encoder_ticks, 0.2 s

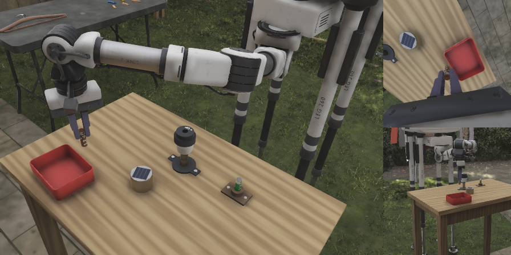R joints -20 108 89 69 73 97 -121, 828 -167 144, 0 -1 -100, 95 -33 0, 13. Torso joints 572. Base. Camera 1115 430 637, -60 -52 -61, -67 74 4
1819,3275,3062,2831,2881,3152,673,13,572,0,0,2048

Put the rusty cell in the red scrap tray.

1918,3245,3097,2682,2913,3136,731,0,572,0,0,2048
